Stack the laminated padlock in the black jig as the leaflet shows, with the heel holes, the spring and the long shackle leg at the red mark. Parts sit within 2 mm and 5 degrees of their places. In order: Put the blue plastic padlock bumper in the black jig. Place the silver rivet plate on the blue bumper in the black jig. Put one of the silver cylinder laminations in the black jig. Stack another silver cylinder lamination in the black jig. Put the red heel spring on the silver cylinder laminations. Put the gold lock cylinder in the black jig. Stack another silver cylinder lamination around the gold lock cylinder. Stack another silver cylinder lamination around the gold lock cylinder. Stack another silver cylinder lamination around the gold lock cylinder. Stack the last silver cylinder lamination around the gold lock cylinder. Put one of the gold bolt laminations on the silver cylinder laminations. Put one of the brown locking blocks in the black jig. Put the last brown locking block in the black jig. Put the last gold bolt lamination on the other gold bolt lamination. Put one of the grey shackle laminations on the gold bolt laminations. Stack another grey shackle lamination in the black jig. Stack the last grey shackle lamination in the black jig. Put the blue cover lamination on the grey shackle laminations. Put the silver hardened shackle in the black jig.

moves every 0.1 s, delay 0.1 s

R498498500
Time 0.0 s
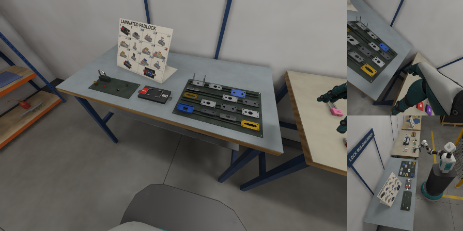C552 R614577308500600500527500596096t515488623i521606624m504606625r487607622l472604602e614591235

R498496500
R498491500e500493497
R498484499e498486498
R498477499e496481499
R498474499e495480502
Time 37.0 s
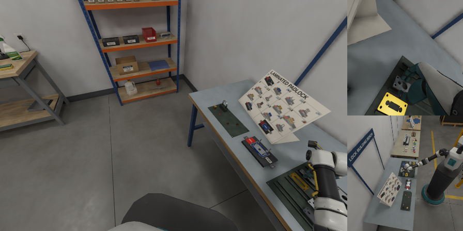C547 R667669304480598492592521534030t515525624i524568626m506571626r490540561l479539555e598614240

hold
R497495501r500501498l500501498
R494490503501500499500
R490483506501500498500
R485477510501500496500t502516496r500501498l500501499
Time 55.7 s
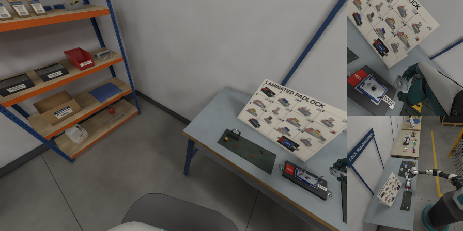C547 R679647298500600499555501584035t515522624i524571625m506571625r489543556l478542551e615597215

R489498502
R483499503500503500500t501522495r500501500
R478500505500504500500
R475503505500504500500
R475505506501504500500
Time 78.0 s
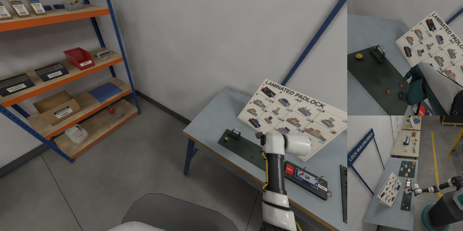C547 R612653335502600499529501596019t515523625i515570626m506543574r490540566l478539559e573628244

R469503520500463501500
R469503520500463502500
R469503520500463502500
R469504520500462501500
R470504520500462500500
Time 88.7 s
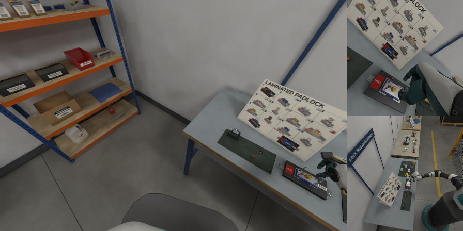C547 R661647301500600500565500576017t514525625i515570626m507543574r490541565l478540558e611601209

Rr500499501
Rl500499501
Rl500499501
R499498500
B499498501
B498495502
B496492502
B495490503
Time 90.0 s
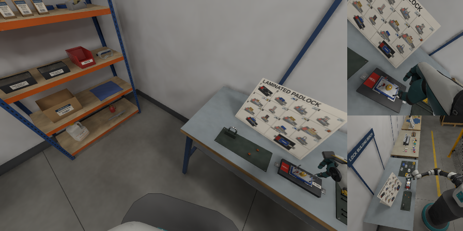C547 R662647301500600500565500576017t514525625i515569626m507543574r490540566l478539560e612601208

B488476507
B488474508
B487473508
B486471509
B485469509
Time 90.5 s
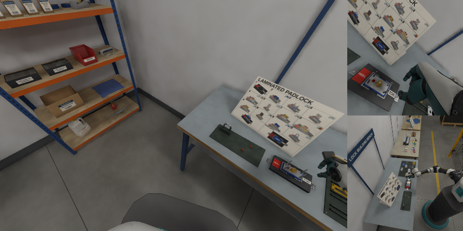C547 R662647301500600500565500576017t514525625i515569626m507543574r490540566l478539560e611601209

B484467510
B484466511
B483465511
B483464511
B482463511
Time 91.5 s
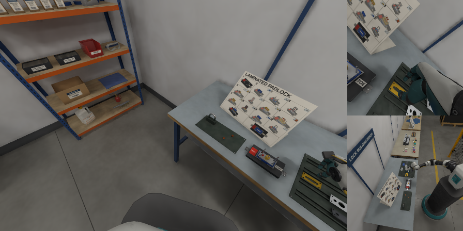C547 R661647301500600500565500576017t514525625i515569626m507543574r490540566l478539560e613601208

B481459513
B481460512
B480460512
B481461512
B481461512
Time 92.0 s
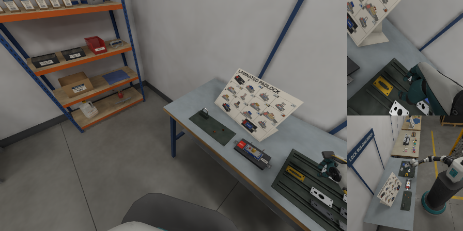C547 R661647301500600500565500576017t514525625i515569626m507543574r490540566l478539560e611601209

B482462512
B482462512
B483463511
B483464511
B483465511
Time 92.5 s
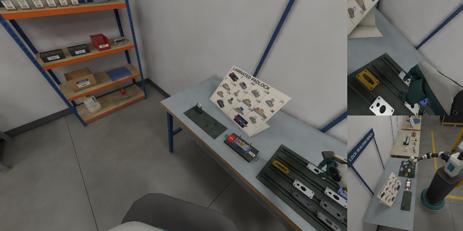C547 R661647301500600500565500576017t514525625i515569626m507543574r490540566l478539560e613601208

B484467510
B485469509
B486471509
B486472509
B487473508
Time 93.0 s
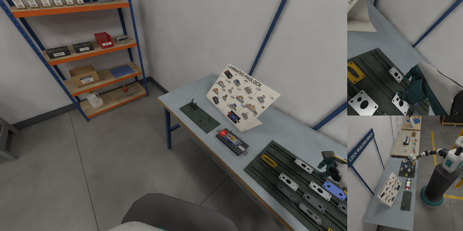C547 R661647301500600500565500576017t514525625i515569626m507543574r490540566l478539560e612601208

B488476507
B490478507
B491480506
B491482506
B492485505
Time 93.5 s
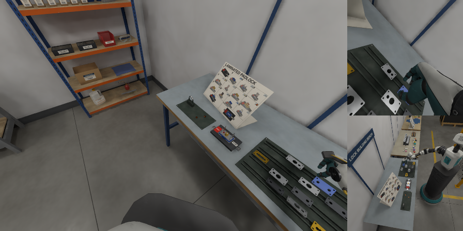C547 R661647301500600500565500576017t514525625i515569626m507543574r490540566l478539560e611601209

B494487504
B495490503
B496492503
B497494502
hold
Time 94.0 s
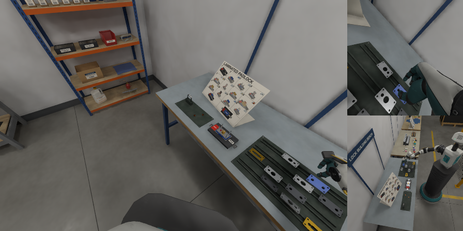C547 R661647301500600500565500576017t514525625i515569626m507543574r490540566l478539560e611601209

hold
hold
R498498500500497499500t501496500i500504500
R498499499501494499500t501484500i500516500
R497502497501489499500t500473500i500526500
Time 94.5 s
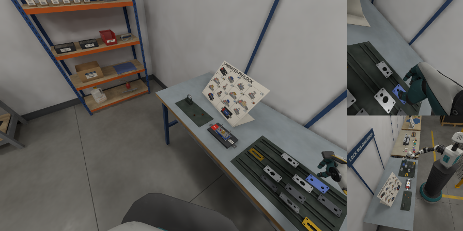C547 R661647301501600500563499578021t515522625i515572626m507543574r490540566l478539560e612600207

R496504497501485498500
R494507496501479497500i500511499
R493509495502474496500
R492510495501470495500
R492511494501468494500
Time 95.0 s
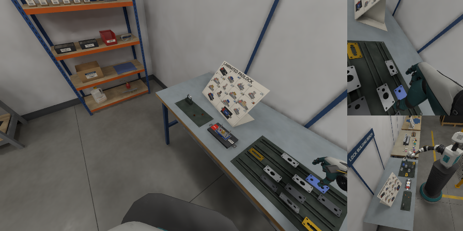C547 R659651299505600503532495595058t515497625i515597625m507543574r490540566l478539560e615592202

R492511494500467494500
R492511494500467494500
R491512494499467494500
R492514495499470494500
R493515496499474494500
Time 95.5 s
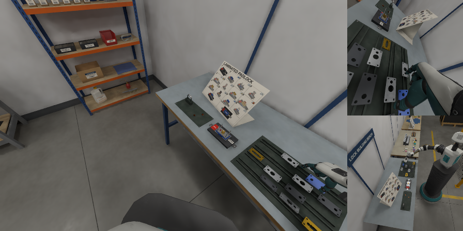C547 R656658296513599508474496597059t515497625i515597625m507543574r490540566l478539560e615592205

R494514497499478495500
R494511497499484496500
R496507498499489497500
R497503499499494498500
hold
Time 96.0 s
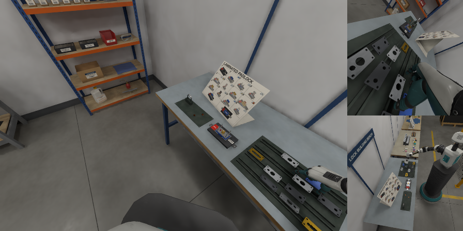C547 R654665295517598512446500584059t515497625i515597625m507543574r490540566l478539560e613598210

hold
R499498499500500500500
hold
hold
hold
R500501500
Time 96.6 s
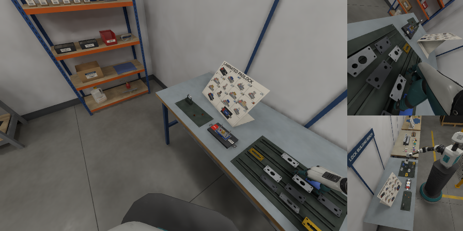C547 R654665295517598511445500584059t515497625i515597625m507543574r490540566l478539560e613598210

R500504500
R500508500
R500509500
R500508500
R499505500
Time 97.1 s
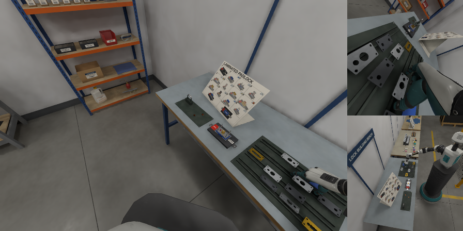C547 R654669295517598511445500584059t515497625i515597625m507543574r490540566l478539560e611601212

R498503500
hold
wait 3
Rt500505500i500494500
Rt500511500i500487500
Rt500511500i500488500
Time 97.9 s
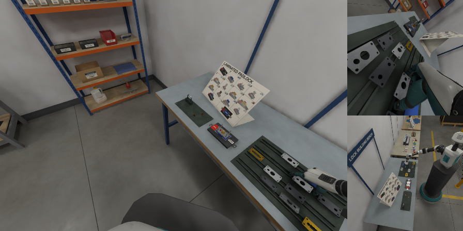C547 R654670295517598511445500584053t515500625i515593625m507543574r490540566l478539560e611602212

Rt500503500i500499500
Rt500506501i500494501l501500499
Rt501512501i501487501m500500497r500500497l501500497
Rt501517500i501481500
Rm500500497r500500497l501500497
Rt500517500m500500497r500500497l500500498
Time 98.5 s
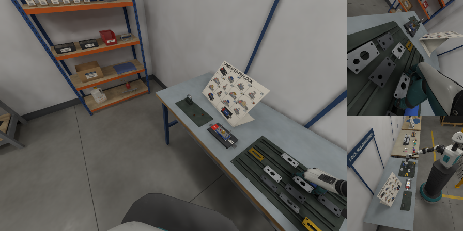C547 R654670295517598511445500584048t515503625i515589626m507543571r490540563l479539556e611602212

Rm500500497l500500498
R498497500m500500497r500500497l500500498
R496491503
R492485507m500500497r500501497l500501498
R486479512
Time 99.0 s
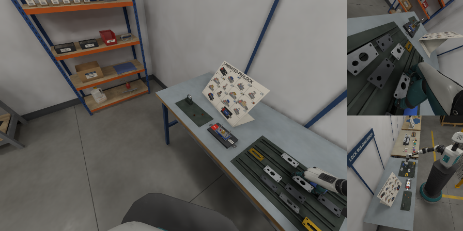C547 R653668296518598511445500584048t515503625i515589626m507543566r490540559l479540553e611601212

R480476516
R474477522m500501498r499501499l500501499
R469482528
R464487534
R459488538m500501499r500501499l500501499
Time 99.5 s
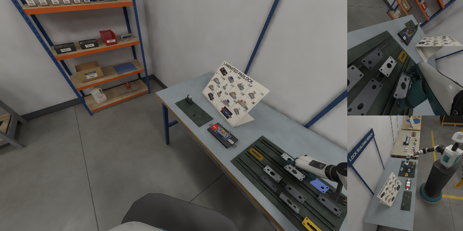C547 R640659309518598511445500584048t515503625i515589626m507544563r490541557l478541552e609605215

R457489540
R456489540
R456489540
R456489540
R456489540
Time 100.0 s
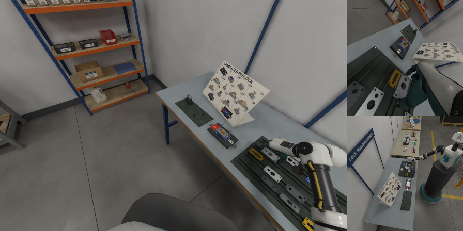C547 R618654329517598511445500584049t515503625i515589626m507545563r490542556l478542551e592621234

R457489539
R457489539
R456490539
R457492538
R457494538
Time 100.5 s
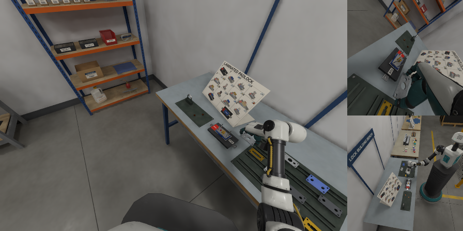C547 R596650349517598511445500584049t515503625i515589626m507545563r490542556l478542551e570624258

R461497535
R466500530
R472502524
R477504519
R484503513
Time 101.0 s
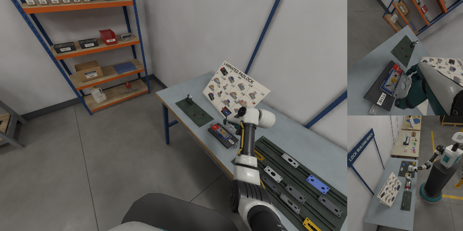C547 R580651364517598511445500584049t515503625i515589626m507545563r490542556l478542551e556620271

R489502508
R494500504
R497499501
hold
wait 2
R498499499
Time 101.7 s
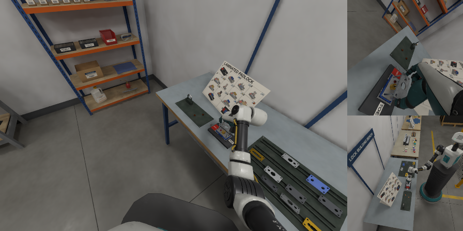C547 R578652367517598511445500584049t515503625i515589626m507545563r490542556l478542551e553619272

R498502500500501500500
R498504500
R499504499
R499503499
R499504499
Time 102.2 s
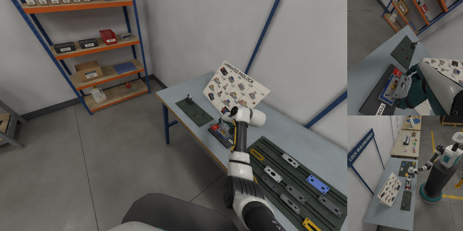C547 R578654367517598511446500584049t515503625i515589626m507545563r490542556l478542551e553619272

R499504499
R499504499
R499503500500499500500
R498504499500498500500
R498504499500498500500
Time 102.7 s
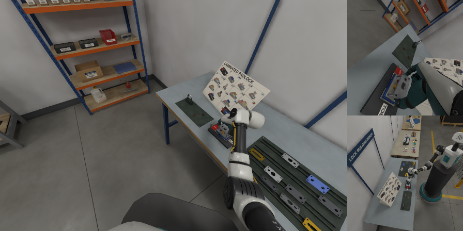C547 R578657367517598511445500584049t515503625i515589626m507545563r490542556l478542551e553619272

R499504499500497500500
R499503499
R499503499
R499504499
R499504499
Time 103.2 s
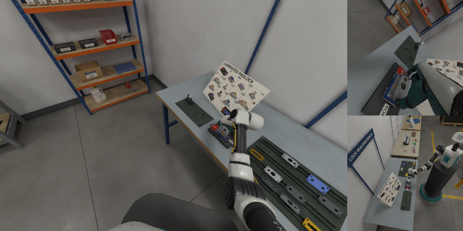C547 R577660367517598512443500582049t515503625i515589626m507545563r490542556l478542551e554619271

R499504499
hold
R499501499
R498500500
R498501500
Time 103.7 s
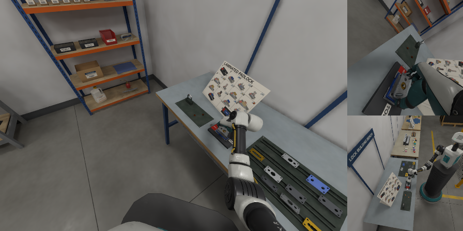C547 R577663367517598511443500582049t515503625i515589626m507545563r490542556l478542551e554619271

R499500500
R499500499500501500500
R499500499500502500500
R499501499500502500500
R499501500500502499500
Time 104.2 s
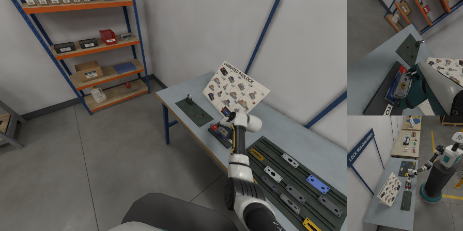C547 R578664367517598511444500583049t515503625i515589626m507545563r490542556l478542551e554620271

R499502500500502499500
R498502500
R499501499
hold
hold
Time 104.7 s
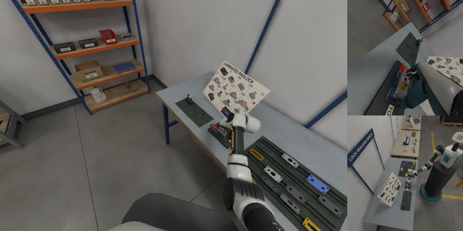C547 R578665367518598511446500584049t515503625i515589626m507545563r490542556l478542551e553620271

hold
Rt500509500i501490500
R498497499t500501500i500499500
R498496499t500498500i500502500
Rt500496500i500504500
R499496499i500504500
R499495499i500504500m500499502r500499502l500499501
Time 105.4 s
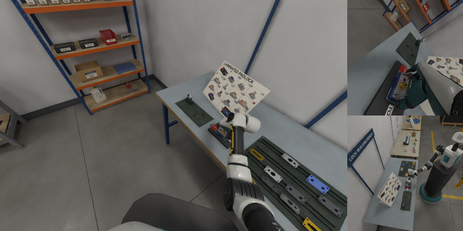C547 R577665367518598511446500584054t515499625i515592626m507545563r490542556l478542551e553620271

R500490499t500499500i500503500m500499506r500500504l501498503
R501484497t500499500i500502500r500499503l501498506
R504476493m500500506r500499506l500499504
R507471488m500500506
R512471482t500499500r500500504l500500502
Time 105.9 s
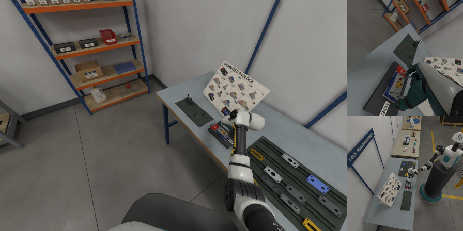C547 R579656365518598511446500584058t515497625i515596626m507544571r490540563l478540556e554620270

R516475477r500500502
R520485472r500500502
R525493467l501500501
R528500462
R530504458
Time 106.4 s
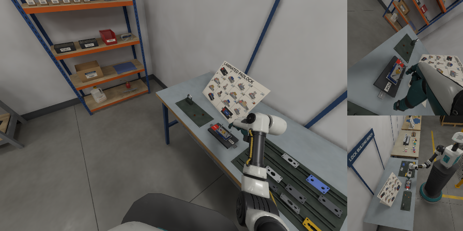C547 R590649352518598511446500584059t514496625i515596626m507544574r490540566l479540558e562624262

R531507457m500500501l500499501
R531508457
R531510457
R531511458
R531511459
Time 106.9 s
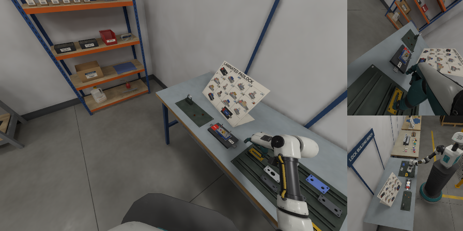C547 R608655328518598511446501584059t514496625i515596626m507544575r490540566l478539559e585625232

R529511461
R526512464
R523513468
R518513475
R514512481
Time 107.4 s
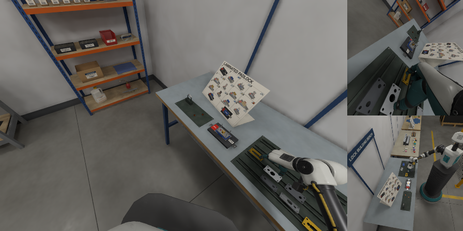C547 R621662310518598511446500584059t514496625i515596626m507544575r490540566l478539559e600614212

R510509486
R506505491501499500500
R503502495
R500500499500500500500
R499498500
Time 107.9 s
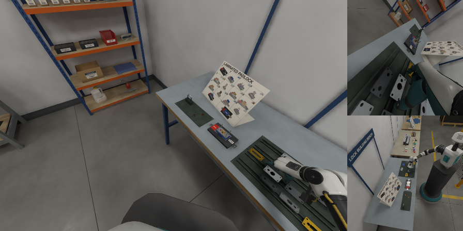C547 R624665306517598512445500584059t514496625i515596626m507544575r490540566l478539559e603611207

hold
hold
hold
R499502501
R499505501
R499508501
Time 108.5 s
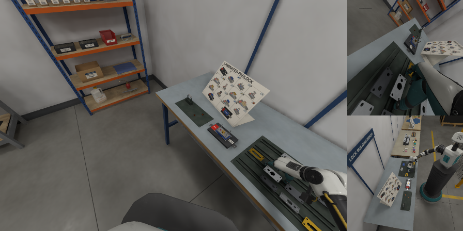C547 R624665306517598512445500584059t514496625i515596626m507544575r490540566l478539559e603611207

R500509501
R500508501
R499506501
hold
R499500500
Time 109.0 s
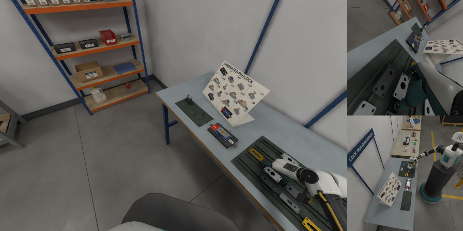C547 R624670306517598512446500584059t514496625i515596626m507544575r490540566l478539559e600614209

hold
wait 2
Rt501511500i500489500
hold
Rt500510500i500490500
Rt500502500i500499500m500500499
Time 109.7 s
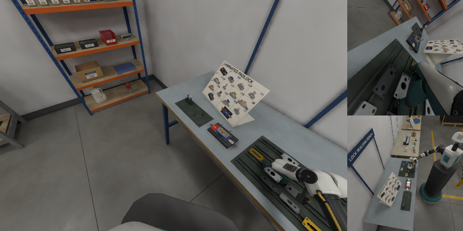C547 R624670306517598512445500584049t515502624i515590626m507544575r490540566l478539559e600614209

Rt501508501i501492501m500500497r500500498l501501498
Rt501515500i501485500r500500497
Rt501517500i501484500m500500497r500500497l501501497
Rt501518500i501483500m500500497r500500497
Ri501483499m500500497r500500497l500500498
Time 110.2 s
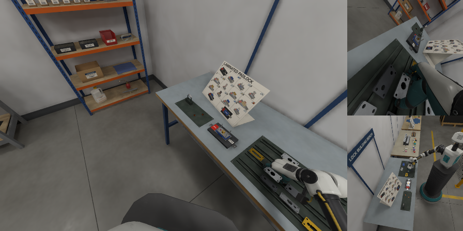C547 R624670306517598512445500584048t515503625i515589626m507544571r490540563l479540557e600614209

Rm500500497r500500497l500500498
R497495502m500500497r500500497l500500498
R495489505
R491482510i501483500m500500497r500501497l500501498
R487476516
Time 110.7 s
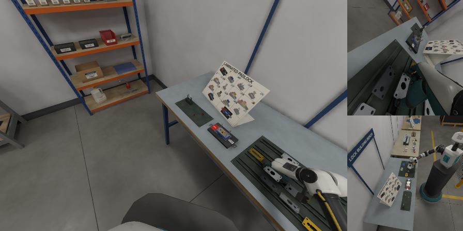C547 R623668308517598511445500584048t515503625i515589625m507544566r490540559l479540554e600614210

R483475522t500519500m500500497l500501498
R478477528m500501498r500501499
R473480534
R469483539
R466484542t501517499r499501499
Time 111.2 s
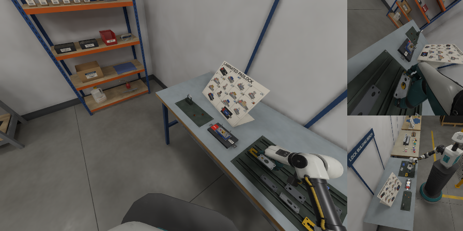C547 R614658319517598512446500584048t515504625i515589626m507545563r490542557l478541551e594621221

R465485544
R465485544
R465487543
R465488543
R465491543
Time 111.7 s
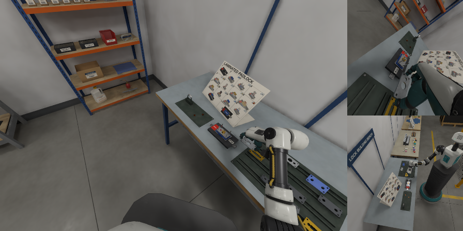C547 R596651344517598511445500584048t515504624i515589626m507545563r490542556l478541551e569626254

R467494540
R471498536
R475501530
R480503524
R485504517
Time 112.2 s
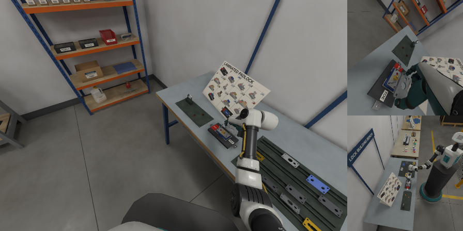C547 R581650362517598511445500584048t515504624i515589626m507545563r490542556l478541551e556620270

R490502511
R493501506
R496499502500500500500
hold
hold
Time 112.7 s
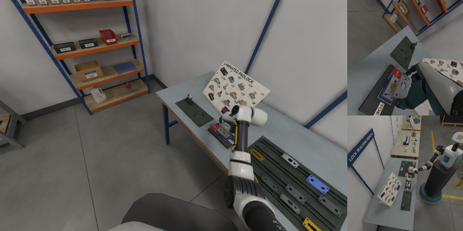C547 R578652367517598511445500584048t515504624i515589626m507545563r490542556l478541551e553618272

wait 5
R499499499
R499502499501499499500
R499504499502499498500
R499504499
R498503500
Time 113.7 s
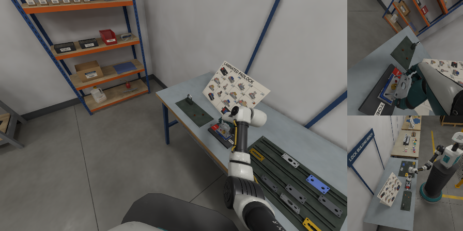C547 R578654367518597513445500583048t515504624i515589626m507545563r490542556l478541551e553619271

R498504500
R499504499
R499504499500501500500
R499504499
R498504499500502500500
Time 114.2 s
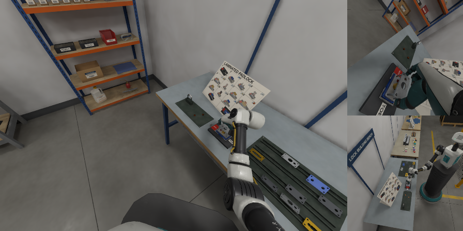C547 R578656367519597513445500584048t515504624i515589626m507545563r490542556l478541551e553620271

R499504499500503500500
R499504500
R499504500500502500500
R499504499
R499504499
